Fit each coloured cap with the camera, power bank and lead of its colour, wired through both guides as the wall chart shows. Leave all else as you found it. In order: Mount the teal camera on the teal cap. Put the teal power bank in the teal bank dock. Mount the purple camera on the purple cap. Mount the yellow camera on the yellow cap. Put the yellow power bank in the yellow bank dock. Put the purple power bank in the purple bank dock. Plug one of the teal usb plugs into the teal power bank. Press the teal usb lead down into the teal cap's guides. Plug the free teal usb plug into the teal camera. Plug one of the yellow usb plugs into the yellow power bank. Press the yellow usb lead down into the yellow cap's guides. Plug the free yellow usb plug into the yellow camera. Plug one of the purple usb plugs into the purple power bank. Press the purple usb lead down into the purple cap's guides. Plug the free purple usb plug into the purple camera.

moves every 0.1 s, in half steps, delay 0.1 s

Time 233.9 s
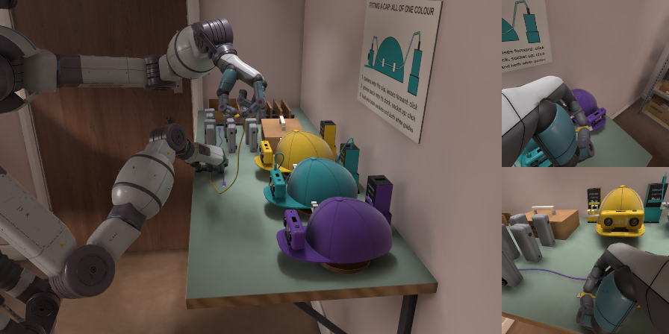C524 R464648579496582558600500507000t525544633i527571635m509555585e402653448 L491576491482582446405500531000t525456634i527430636m509444579e419572621

R500500500t500507497i501493496m500500496
R500496500t501508497i502492496m500500496
R500492500t501509497m500500496 L502500500
R500486502500498498500t501506498i501494497m500501497 L502500502500500498500
R495476509498496498500t501505498i500495497 L507500507503502496500
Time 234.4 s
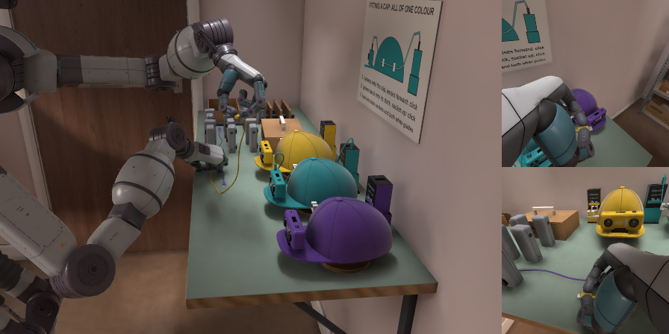C524 R464647579496582558600500507000t524545633i528571636m509555580e403653448 L491576491483582446405500531000t525456634i527430636m509444579e419572621

R487464520498490498500m500501499 L516500516505506493500
R479452536498484500500 L529498526510510487500
R472444547498478500500 L541498538515512482500
R465438554498472498500e542462536 L548498547517514478500t501494497i501506497e497480508
R460434557498468498500e546456536 L555500556520518474500t501493496i501507496
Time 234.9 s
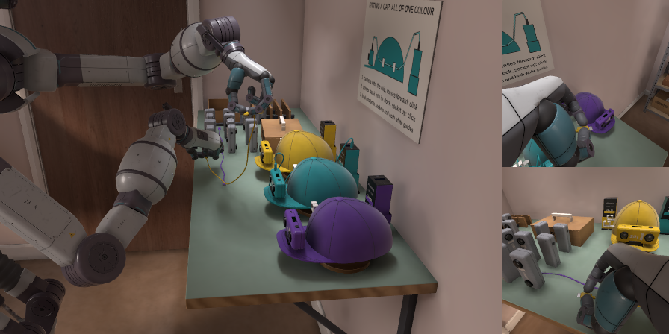C524 R458635588488583555598499522000t524544633i527571636m509556579e410647455 L499576498489589455408508539000t525456634i527430636m509444579e419570622

R459434553498466498500i501494497e546454536 L558500562522518473500t501492496i501508496
R459438547498466498500t501506497i501493496 L560504565522518473500t502491495i502509495
R462446539498466498500t501508497i501492496 L559504568522518473500t502490495i502510494
R463450533498466498500t502509496i502491495 L559504570522520471500t502489495i502511494
R464452527498464498500i502490495 L557504572522520471500
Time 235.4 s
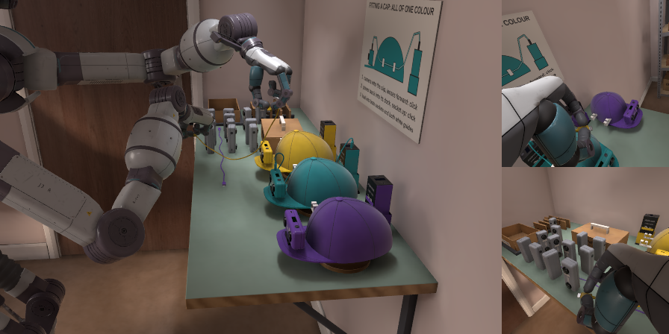C524 R448621599475584548587497549000t524544633i527571636m509556579e419636463 L515577515505596473420520556000t525456633i527430636m509444579e418567624

R467456522498466498500i502491495 L555506574522518471500
R472462516498466498500t502510495i502490495e535454507 L554508576522518473500e490496513
R474466513498466498500t502511495i502489494e547440492 L554510578522520473500e490496513
R479470507498464498500t502510495i502490494e548438488 L554512578522520473500e490500513
R482476502496466497500t502511495i502489494e535452497 L552516580522518471500e488506513
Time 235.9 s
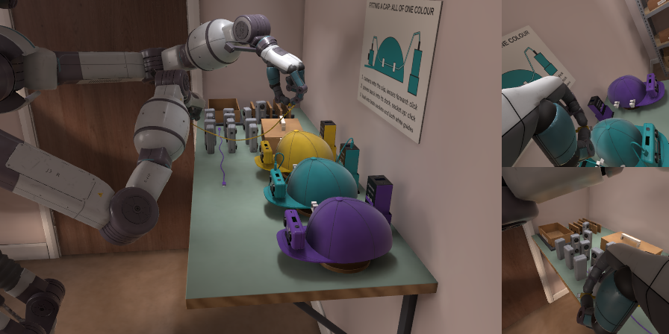C524 R440611603465586537568496573000t524544633i528570636m509556579e429624465 L530579535525596488437526573000t525456633i527430636m509444579e416567627

R484478498498466498500 L552516582522518471500
R486480496498466498500t502509496i501491495 L549516585522518471500
R491486493498466498500t501508496i500492495 L547520585522520473500
R495486489496466497500t501509496i500491495 L547524585522520473500
R500490488496466497500t501508496i500492495 L547524587522518473500
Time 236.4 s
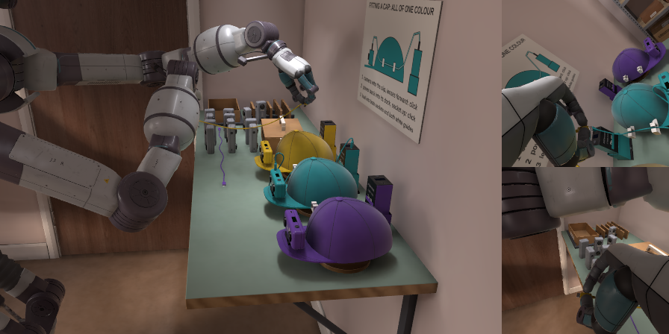C524 R437607601458588524544497590000t524544633i527570636m509556579e434616466 L543583556547588499457524587000t525456633i527430636m509444579e413571629

R504492486496466497500t501507497i501493496e520466503 L545528589522518473500e488514511
R506494485498466498500t501506497i501494497e527454494 L542528590524518471500
R511496481498466498500e527450492 L540528590524518471500
R517498480496466497500t502507497 L539532588522520473500t501490495i502509495
R521502479496466497500t502505497 L538536590522520473500t501494497i501506497
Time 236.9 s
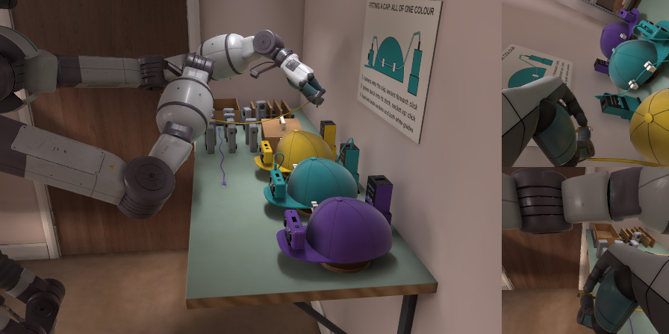C524 R438606596456589509516498599000t524544633i527571636m509556579e439606466 L555590579567574505477515596000t525456633i527430636m509444579e411576631

R523502481496468497500t502506497e513470512 L539538586522518473500t500494498
R525502481496470499500t501505497e518456502 L536540579520516474500
R524500483498476500500t501507497i501493496e518454500 L530538563517512480500t500494497i501507496
R524500487498482498500t501508496i502492495 L524538546512508485500t500494497i501506497
R517502492498488498500t501509496i502491495 L521536525509506491500i501507496
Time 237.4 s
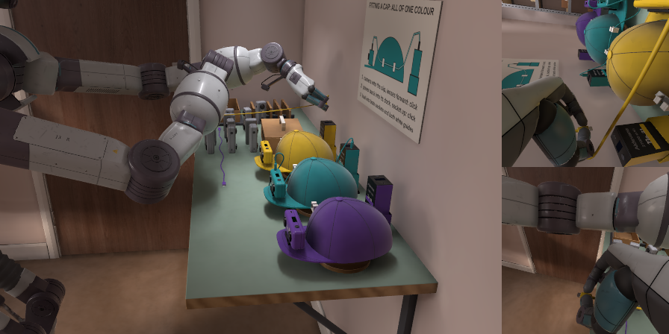C524 R444606592456590497493500600000t525544633i527570636m509556579e442598467 L564598597580559505492504600000t525456634i527430636m509444579e411582628

R512500498t502510495i502490494 L517534510505504495500i501506497
R510502499t501507497i501493496 L512526504
R506502501t501505498i500495497e507488495 L506518501
R502500500i501495497e509484493 L504510499
hold
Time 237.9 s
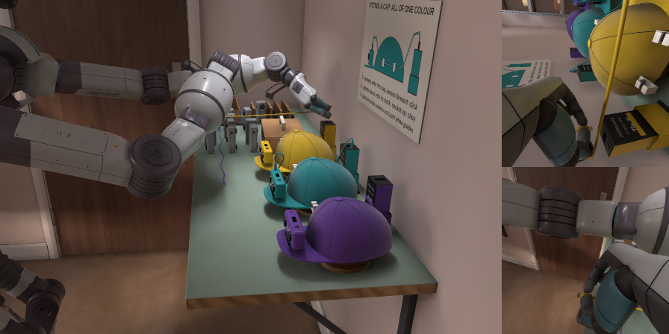C524 R447606591457590495490500599000t524544633i527570636m509556579e443595467 L566605598582557504493502600000t524456634i527430636m509444579e413585626

hold
hold
hold
L502506500498500502500t500495498
L502512498496498501500
L502516498494498503500
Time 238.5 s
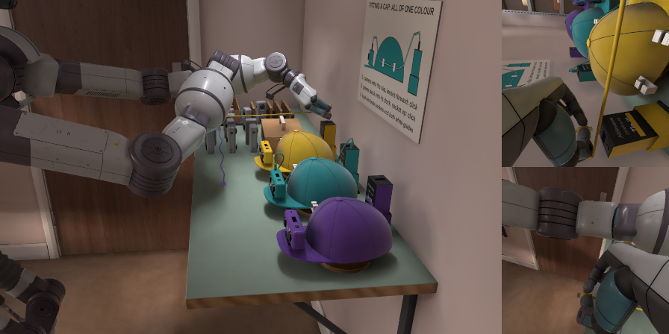C524 R447606591457590495490500600000t524544633i527570636m509556579e444595467 L566605598581558504493503600000t524456634i527430636m509444579e413586625

L502516500496498501500
L502514502496498501500
L502514500
L502512500
L500510500t500494497
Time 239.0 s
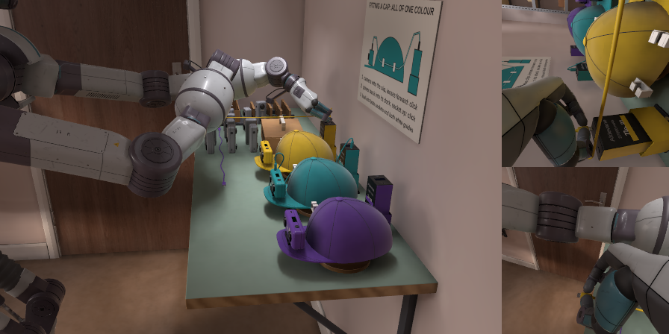C524 R447606591457590495490500600000t524544633i527570636m509556579e444595467 L567609598581559504491506599000t524456634i527430636m509444579e413587624

L500506500t500496498i501505497
L500502500
Lm500500501
hold
hold
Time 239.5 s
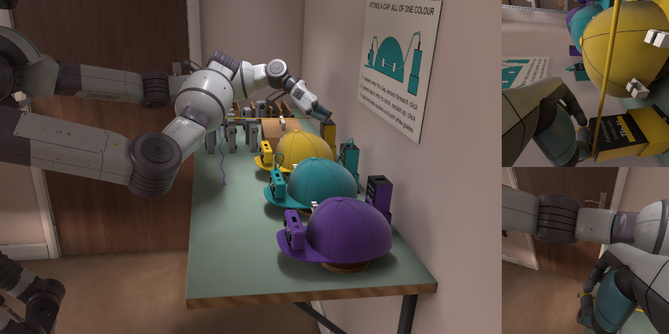C524 R447606591457590495490500600000t524544633i527570636m509556579e444595467 L567610598581559504491506599000t524456634i527430636m509444579e413588624

hold
L500502500
hold
hold
hold
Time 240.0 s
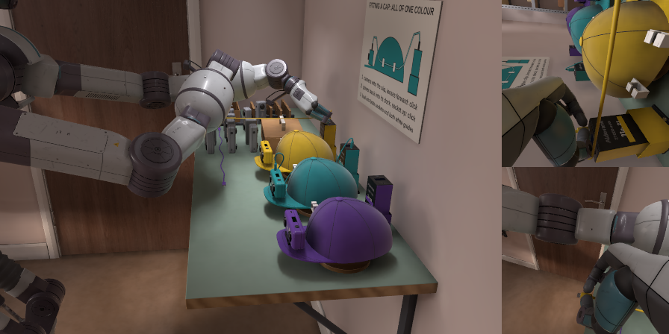C524 R447606591457590495490500600000t524544633i527570636m509556579e444595467 L567610598581559504491506599000t524456634i527430636m509444579e413588624

hold
Lt501494497i501506497
Li501507497
Lt501493497m500500499
Lt501492496i502508496
Lt501491496i502509495
hold
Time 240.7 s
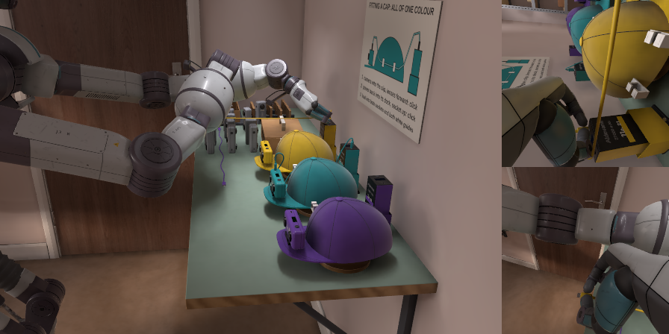C524 R447606591457590495490500600000t524544633i527570636m509556579e444595467 L567610598581559504491506599000t524456634i527430636m509444579e413588624

Lt501492496i501508495m500500501
Lt501496498i500502497m500501506
Lt500501499i499496499m500501511
Lt500503500i499494500m500499510
L500502500t500504500i499494500m500500504
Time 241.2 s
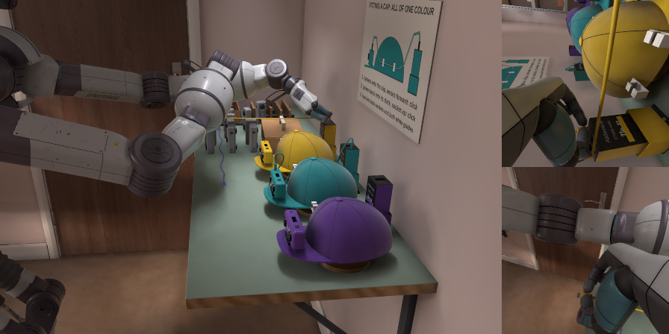C524 R447606591457590495490500600000t524544633i527570636m509556579e444595467 L567610598581559504491506599000t524456633i527428635m509446587e413588624

L500500500t500504500m500500503
Li500499500m500500502
Lt500502500m500500503
L502492500496504499500i500501500m500500502
L504478503488508498500
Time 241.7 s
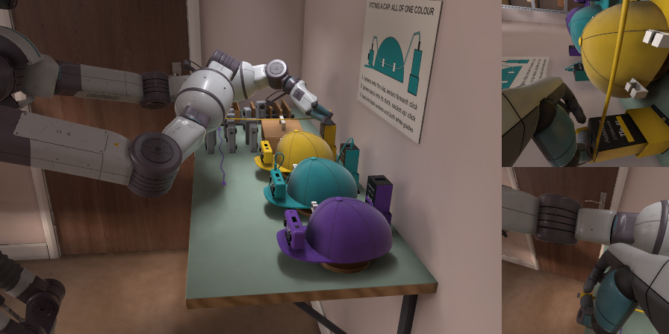C524 R447606591457590495490500600000t524544633i527570636m509556579e444595467 L567611598581559504491506599006t524460633i526424635m509445592e413588624

L512472504482512500500t500500501
L520480505478514501500m500500501
L520490503482512500500t500499501
Rt503506497i501494497 Lt499499500
Rt503507496i501493496 L504500501498502500500
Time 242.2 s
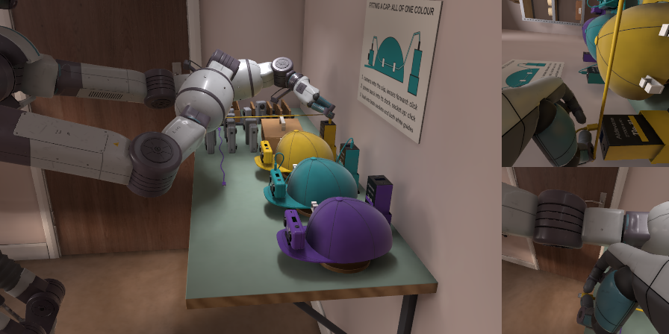C524 R447606591457590495490500600000t524544633i527570636m509556579e444595467 L570606598580558487500521598005t525460634i526424635m509445593e420585616

Rt503509496i501492496
Ri502491495
Rt503511495i502490495
Lt498500500
Rt503512494i502489494 L502500500
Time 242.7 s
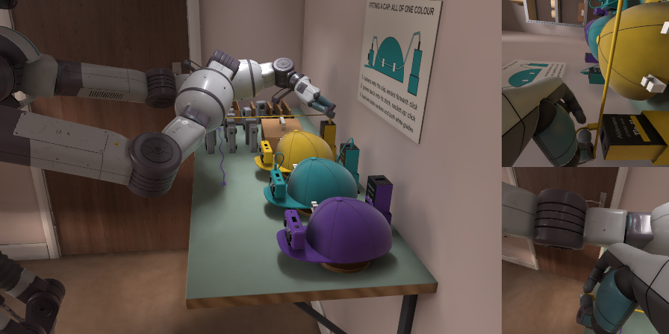C524 R447606591457590495490500600000t525544634i527570636m509556579e444595467 L570606598580558487501521598004t525460634i526424635m509445593e420585616

L500496500t498498500i500502500
Lt499495500i500505500
Lt500495500i501505500
Rt501509496i501492496 Lt500496500i500505500
Rt501506498i501495498m500500499 Lt500497500i501505500
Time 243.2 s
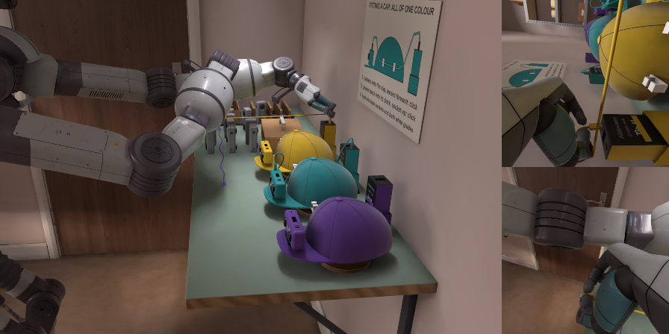C524 R447606591457590495490500600000t525544634i527570636m509556579e444595467 L570605598580558487501521598000t524455633i527429635m509445593e420584616

Lt500497500i501505500
Lt500497500i501505500
Lt500496500i501505499
Lt499495499i500506498
Lt499498498i500503498
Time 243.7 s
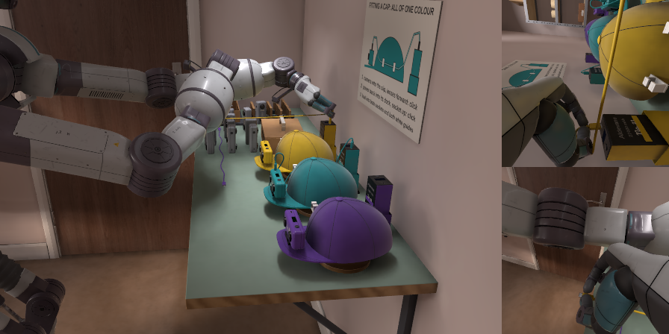C524 R447606591457590495490500600000t525544634i527570636m509556578e444595467 L570605598580558487501521598000t525452634i528433637m509445593e420584616

Lt500495497i501506497m500500497
Lt501492495i502509495m500501496
L500502500500498500500t501490495i502510495
L502506500500488500500m500500496e481510522
L502510502500476500500m500500496
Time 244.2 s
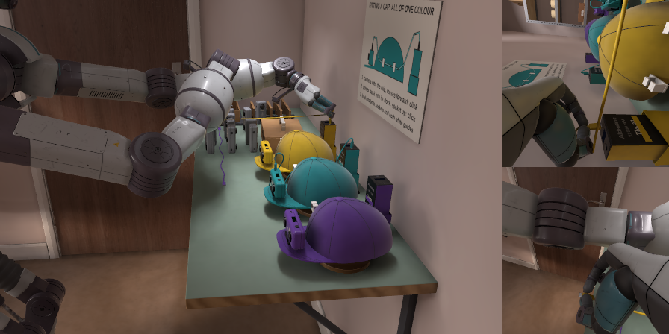C524 R447606591457590495490500600000t525544634i527570636m509556578e443595467 L570605598580558488499521598000t525452633i528435636m509446589e419585617

L500510500500468500500m500500496
L498512500498466500500m500500496
L500512498498466500500m500500496
L502512498500468498500m500500496
L502514498500480498500m500500496
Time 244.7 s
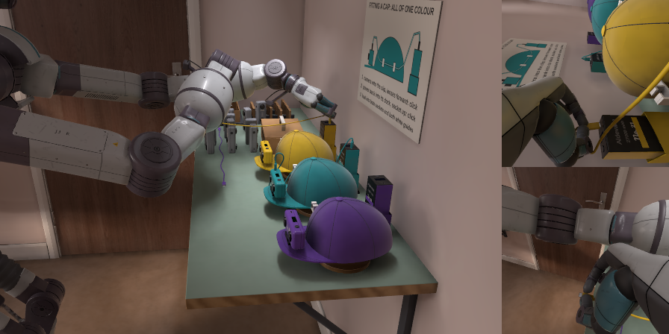C524 R446606591457590495490500600000t525544634i527570636m509556578e443595467 L570606599580558512470521593000t524450632i528435635m509446582e410588627

L500518502m500499497
L502522502
L502526502m500499499
Lt502493497m500499499
hold
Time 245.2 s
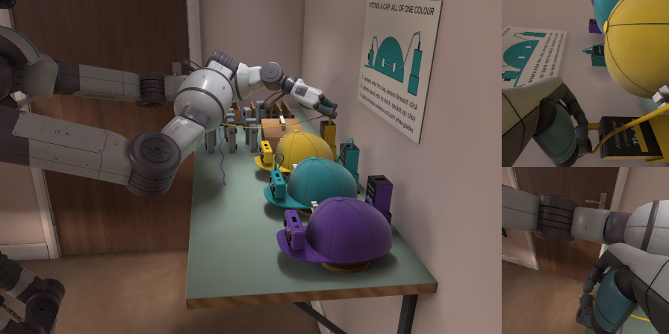C524 R446606591457590495490500600000t525544634i527570636m509556578e443595467 L570606599580558515467522592000t523450632i528435635m509445579e409589628

hold
hold
hold
L504528503
L503532504
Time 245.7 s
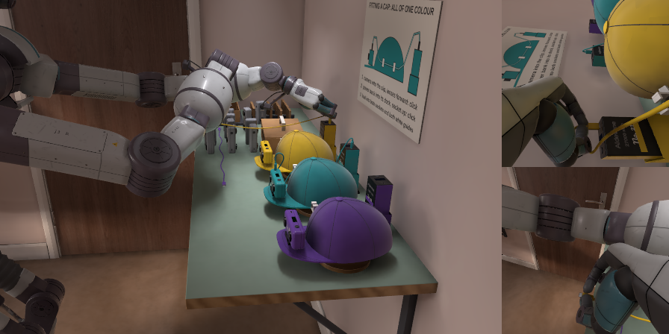C524 R446606591457590495490500600000t525544634i527570636m509556578e443595467 L570606599580558515467522592000t523449632i528435635m509444579e409589628

L503538504
L503542504
hold
L506540503
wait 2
L504526503
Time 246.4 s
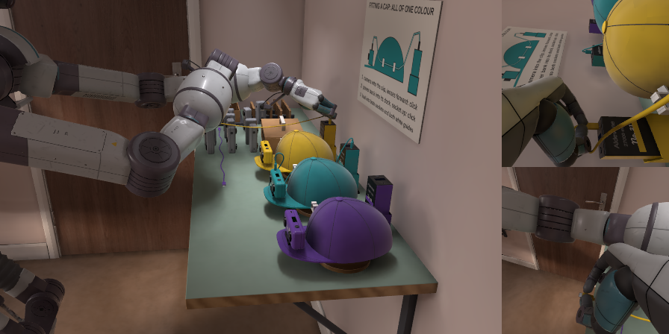C524 R446606591457590495490500600000t525544634i527570636m509556578e443595467 L569606599581557515467522592000t523449632i528434635m509444579e409589628

L502514502e495498505
L502506500500500500500t502498499i501504498m500501503e495496507
L500502500500500498500t501505500i499496499m500502509e495498505
L500500500t501510501i499490500m500501509e498500502
Lt501511502i498489501m500500508
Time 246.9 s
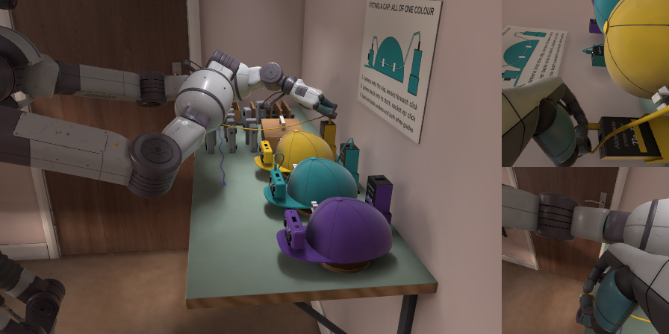C524 R447606591457590495490500600000t525544634i527570636m509556578e443595467 L569606599580558515467522592000t523451632i528432635m509446584e409588629

Lt502509501i499491501m500500503
L500500500t500504501i499497501m500500505
Lt500502500
Li500501500
hold
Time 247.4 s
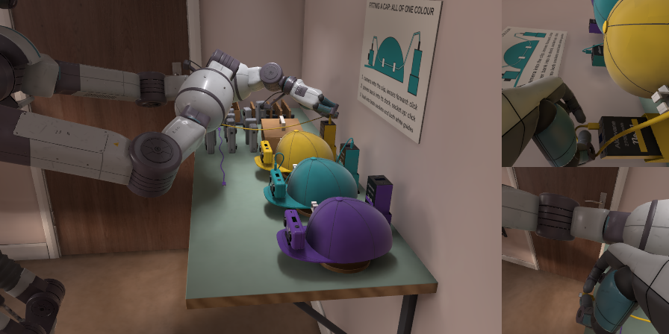C524 R447606591457590495490500600000t525544634i527570636m509556578e443595467 L570606599581557515467522592006t524461633i526423636m509446592e409588629

hold
L482494498t500499500
R498502500 L464486497
R490504499 L451480502499498506500
R476506495500500502500 L449478503496498514500
R463510487499500504500 L447480505495496526500
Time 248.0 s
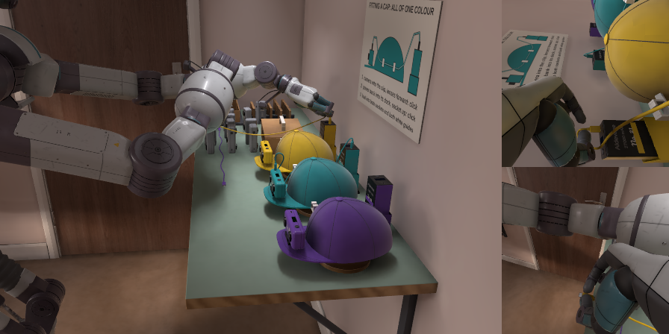C524 R445607591457590495490500599000t525544634i527570636m509556578e443596466 L563603599579559515466522592005t524460633i526423636m509446593e403586636

R452516481499500506500 L444486509494494533500t500499500i500502500e482452532
R446520481501498506500 L442484510493492537500t500496500i501505500
R446520483501498506500t501506497m500500501 L444488511491494537500i501505500
R456520484499500506500 L456504510494496529500t500496500i501505500
R467524488 L475524507495496520500t500497500i501505500
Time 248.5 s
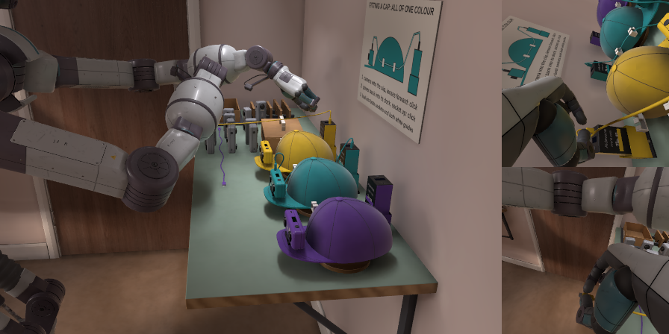C524 R433610587453588495489500599000t525544634i527570636m509556578e441604461 L548600601560579515456516588000t524457633i527428636m509446593e399577642

R485530494 L492546503498498512500t500497500i500505500
R498534500 L506554501t500497500i500505500
R510536501 L516556502t500496500i500505499
R518536504e496508499 L522552503t500496500i501505499
R524534505t501507496i501494497e498504502 L524546501t500496500
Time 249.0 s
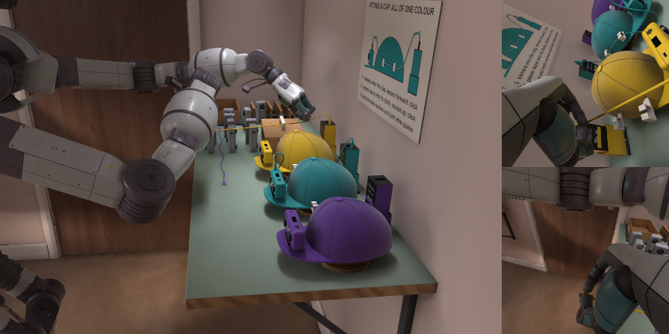C524 R431618586452587495490500599000t525544634i527570636m509556579e439608459 L547612602554583515454514588000t524453633i528435635m509446593e400581640

R524530505t501508496i501493496 L522540501t500495500
R520522505t501509495i501492495 L518530500
R514514504t502510495i502490495 L512522502t500494499
Rt501507497i501494497m500500499 L506512503t500494499
R502502500t501506497i501495497 Lt500497498i500503498
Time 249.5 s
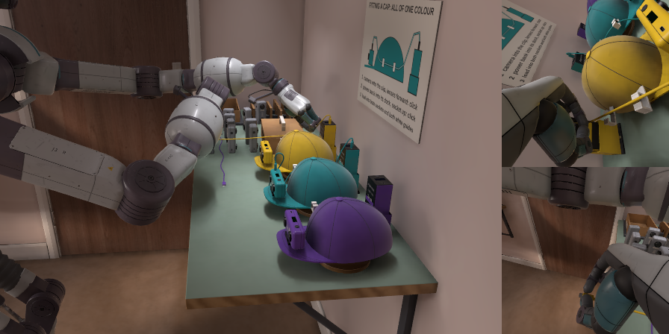C524 R436624587452587495490500599000t525544634i528570636m509556579e439609460 L552620602554583515454514588000t524450635i528435636m509446593e403584636

Lt501494496i501507496m500500498
Lt502491494i502510494m500501496
Lt503488493i503513492
Lm500500496
Lm500500496
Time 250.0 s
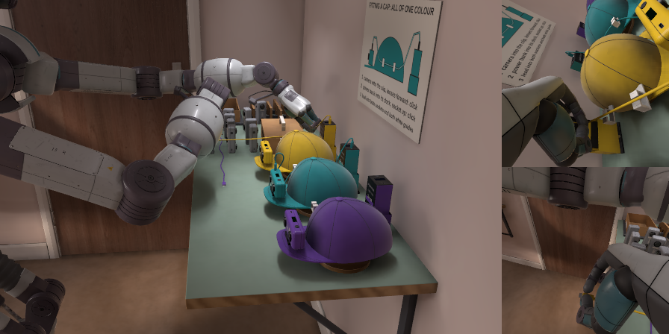C524 R436624587452587495490500599000t525544634i527570636m509556578e439609460 L552620603554583515454514588000t524449634i528435636m509446589e403584636

Lm500500496
Lm500500496
Lm500500496
Lm500500496
Lm500500496
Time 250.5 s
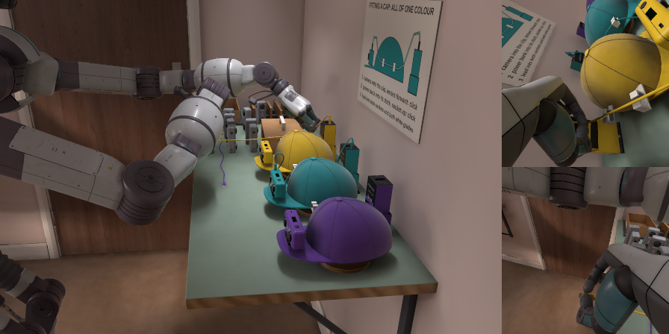C524 R436624587452587495490500599000t525544634i527570636m509556578e439609460 L552620603554583515454514588000t524449634i528435635m509446582e403584636

Lm500499497
hold
Lm500498499
Lm500499499
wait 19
R496502499
R492502499
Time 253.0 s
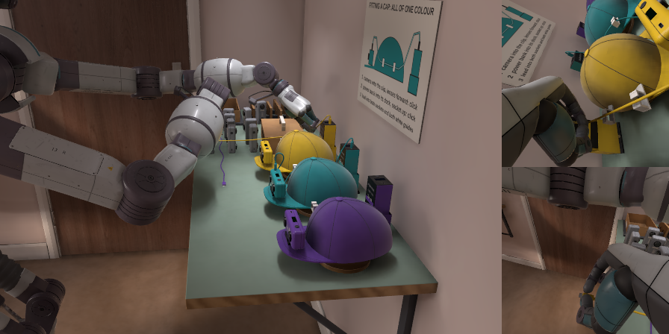C524 R436624587452587495490500599000t525544634i527570636m509556578e439609460 L552620603554583515454514588000t524449634i528435635m509444578e403584636

R492502499
Li502511493
Rt502507496i501494497m500500501
Rt502508496i501493497 L502502500
Rt502506497i501495498 Lt502489494e500494502
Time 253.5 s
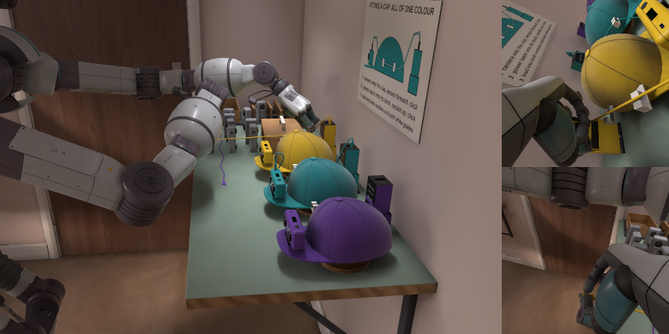C524 R435624587452587495490500599000t525544634i527571636m509556579e439609460 L552620602554583515454514588000t524449633i532436635m509444578e403584636

Li498510494
hold
hold
Rt502507496i501493496
Rt502509496i501492496
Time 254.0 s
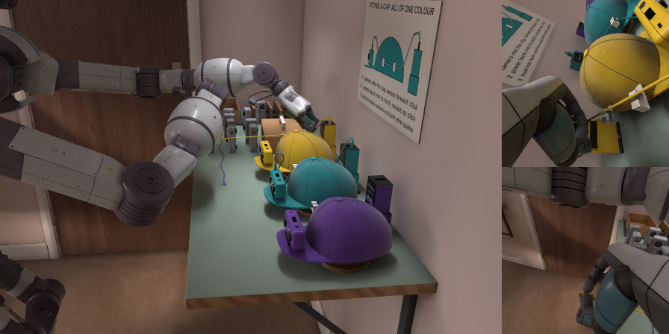C524 R435624587452587495490500599000t525545634i527571636m509556579e439609460 L552620602554583515454514588000t523449633i528436635m509444578e403583637

Rt501510495i501491495
Ri502490495
Rt502511494
Rt502512494i502489494
hold
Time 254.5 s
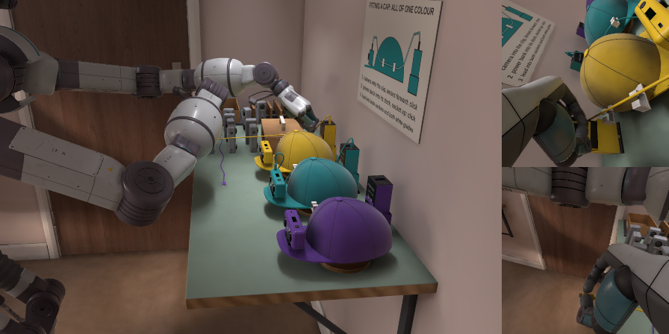C524 R435624587452587495490500599000t525545634i528571636m509556579e439609460 L552620602554583515454514588000t523449633i528436635m509444578e403583637

hold
R506504503 L502506500
R513510506500500502500t503511494 L504514503500500502500
R517516506t503509495i502491495 L504520503
R516520504t502506497i501495497m500500499 L504520503
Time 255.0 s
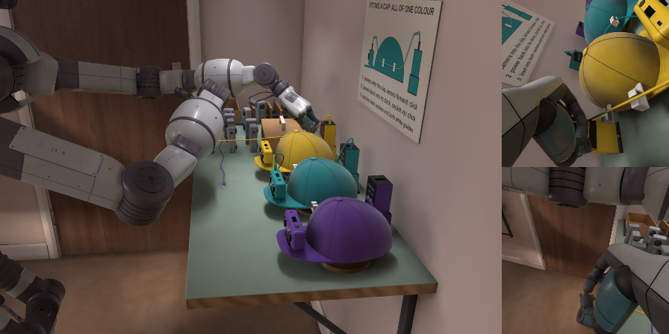C524 R437626587451587495490500599000t525544634i527571636m509556579e438609461 L552622603553583515454514588000t523449633i528436635m509444578e404584636

R514520500 L502518500
R510518497 L500514500
R509512495 L500510498
R505506493 L501506496
R504502488 L501504494
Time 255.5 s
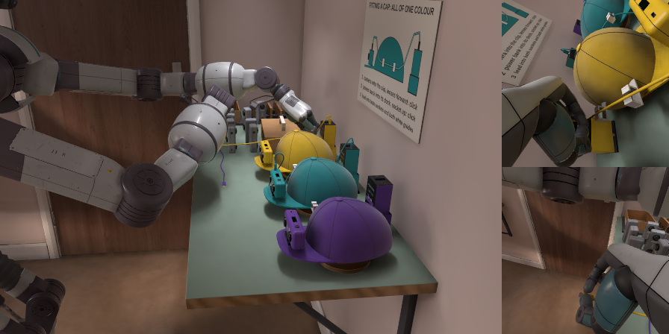C524 R440630587451587495490500599000t526544634i527571636m509556578e438611461 L553625602553583515454514588000t523449633i528436635m509444578e404585635

R502502488 L501504494
R502502488 L501502494
R502502488 L501502496
R504502486 L501502496
R504500486 L501504494
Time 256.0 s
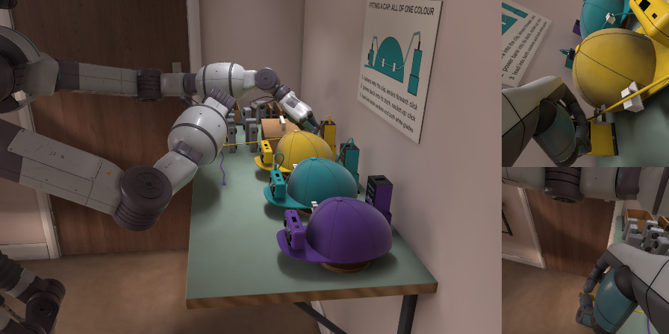C524 R440630584451587495490500599000t526544634i527571636m509556578e438611458 L553625601553583515454514588000t523449633i528436635m509444578e404585635

R506500489 L501504494
R506500489 L503504494
R509500493 L502506498
R514500498 L504508501
R520500505 L504512503
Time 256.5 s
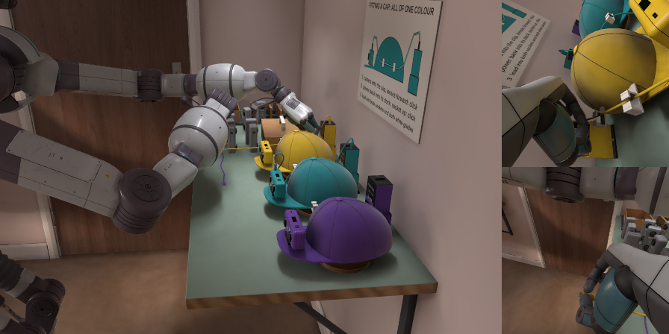C524 R442630581451587495490500599000t526544634i527571636m509556578e438611456 L553626600553583515454513588000t523449633i528436635m509444578e405586634

R521502507 L504512503
R521500507e505488507 L504512503
R520500505e505488505 L503508504
R514500504 L502506502
hold
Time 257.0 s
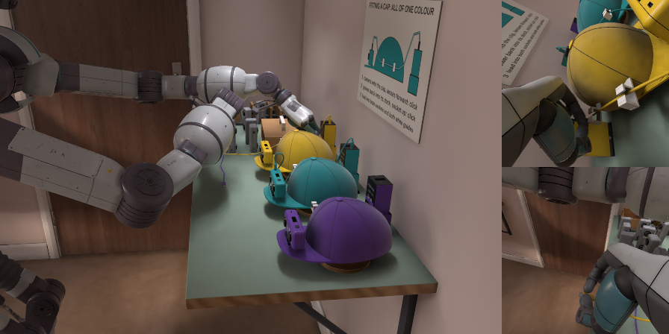C524 R447630583451587495490500599000t526544634i527571636m509556578e439609459 L554628601553583515454514588000t523449633i528436635m509444578e405587633

hold
hold
R500500498500502500500
Rt500506497m500500501
hold
hold
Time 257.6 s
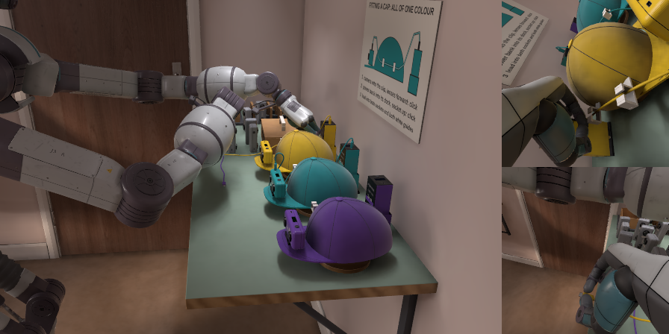C524 R447630583451587495490500600000t526544634i527571636m509556578e439609458 L554629601553583515454514588000t523449633i528436635m509444578e405587633

hold
hold
hold
hold
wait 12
R529486510502500484500 L494480501
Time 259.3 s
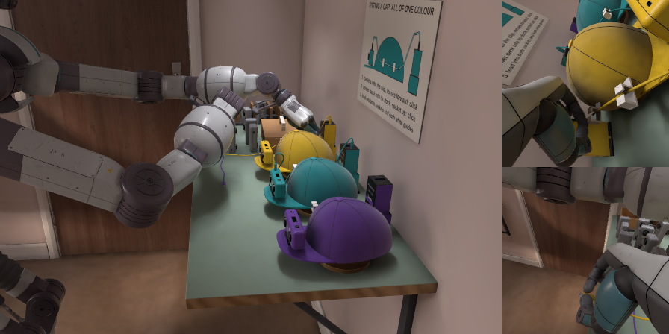C524 R447630583451587495490500600000t525544634i527571636m509556579e439609458 L554629601553583515454514588000t523449633i528436635m509444578e405587633

R558472518504500470500 L487456504
R575460524505500462500t500506497i501494497 L483434510498500500500e487468522
R570464521503502460500t500507496i501493496 L478430513e487466524
R568466519503502460500t500508496i502492496 L476428515e478468527
R562470516503502460500t501509495i502491495 L476432515498500498500t502493496i501505497e478476527
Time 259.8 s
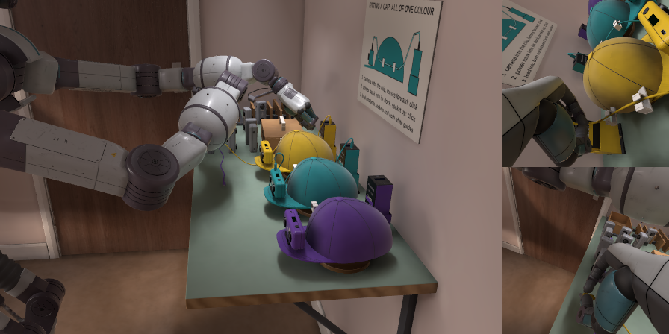C524 R464623587478598498491500600000t524544634i527571636m509556579e443598461 L550614603553583514454514588000t523449633i528436635m509444578e402581639

R559472512505500460500t501508496i502492496 L477442519497500496500t502496497i501502498m500499498e476482527
R553474509505500460500t501509495i501491495 L480456517497500494500t501499499i501500500
R552478507505500460500t501510495i501490495 L484468516497500494500t501499499i501500500m500501502
R550476507503500460500t501509495i501491495 L486476514495500493500t501499499m500502505
R550480507503500460500t502511495i502490495e510470489 L486482514495498491500i500500499m500502506
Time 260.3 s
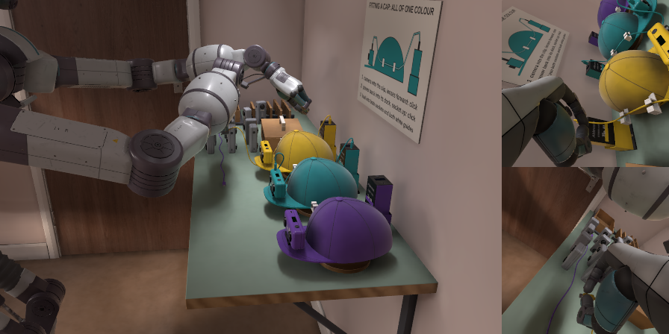C524 R480617590511599501491500600000t524544633i527571636m509556579e446590460 L545603607557581512455519587000t523450633i529434636m509445580e396578644

R550480507503500460500t502512494i502489494 L486482512495498491500m500500505
R548482504505500460500t502511495 L486482512495498491500m500500503
R544486504505500460500t502512494 L486482512495500491500
R544490502505502460500 L486482512495500491500m500500501
R542494502507502463500 L486484514495498491500
